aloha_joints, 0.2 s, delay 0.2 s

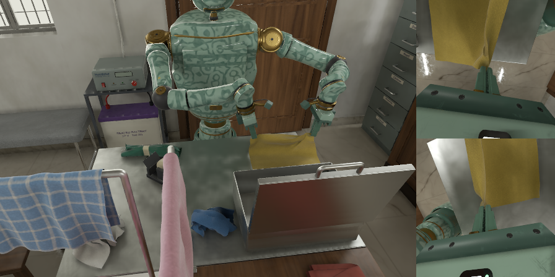R joints 78 -2 -80 89 102 -101 28, 404 141 98, -3 28 -96, 100 1 -2, 2. L joints 31 69 -22 114 120 -119 -20, 404 382 99, -2 -13 -99, -100 3 2, 2. Torso joints 291. Base. Camera 1332 -43 769, -81 0 -59, 2 100 -3
[0.547, 1.206, -0.381, 1.989, 2.097, -2.074, -0.349, 0.02, 1.360, -0.041, -1.398, 1.546, 1.774, -1.758, 0.486, 0.02, 0.291, 0.000, 0.000, 0.000]

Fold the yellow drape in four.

[0.622, 1.076, -0.401, 1.866, 2.033, -2.144, -0.567, 0.03, 1.341, -0.054, -1.374, 1.423, 1.727, -1.724, 0.361, 0.03, 0.291, 0.000, 0.000, 0.000]
